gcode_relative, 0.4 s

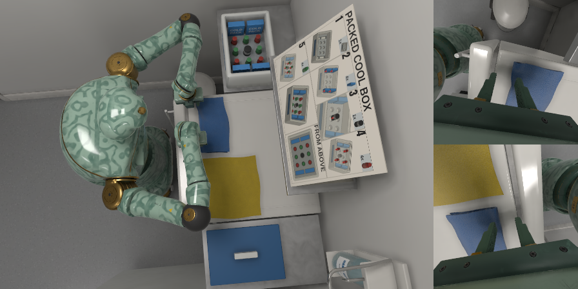R 395 -43 47, 6 0 -100, -100 -4 -6, 38. L 387 134 46, 5 1 -100, 100 3 5, 38. Base. Camera 470 -306 1277, 1 21 -98, 100 -5 0

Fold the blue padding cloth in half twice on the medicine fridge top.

T1 G91 G1 X-0.3 Y0.0 Z0.7
T2 G91 G1 X-0.1 Y-0.1 Z1.3
